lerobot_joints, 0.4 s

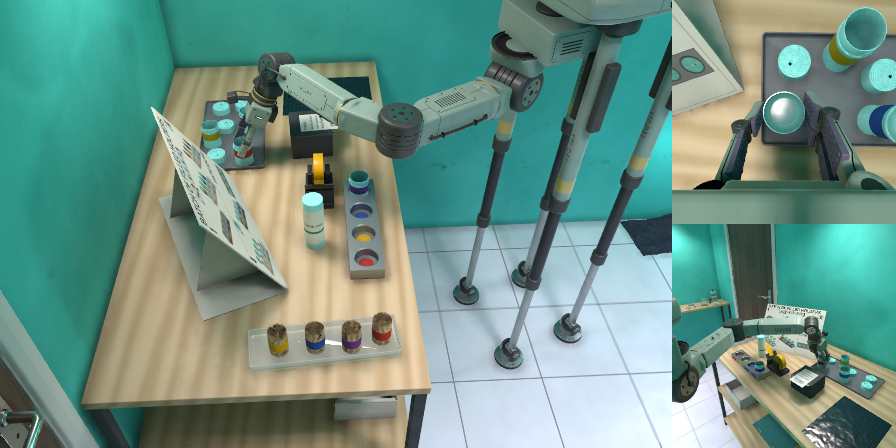R joints -21 93 87 88 108 77 -52, 852 -250 60, 42 -12 -90, -27 -96 0, 49. Torso joints 618. Base. Camera 1075 1052 1031, -25 -67 -70, -93 36 -2
{"j1.pos": -21.0, "j2.pos": 92.9, "j3.pos": 86.6, "j4.pos": 87.5, "j5.pos": 107.7, "j6.pos": 77.3, "j7.pos": -52.5, "grip.pos": 41, "t1.pos": 617.9, "forward.pos": 0.0, "left.pos": 0.0, "turn_left.pos": 0.0}

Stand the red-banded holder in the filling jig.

{"j1.pos": -21.0, "j2.pos": 93.6, "j3.pos": 86.0, "j4.pos": 87.3, "j5.pos": 107.0, "j6.pos": 77.8, "j7.pos": -52.1, "grip.pos": 32, "t1.pos": 617.9, "forward.pos": -0.1, "left.pos": 0.0, "turn_left.pos": 0.0}
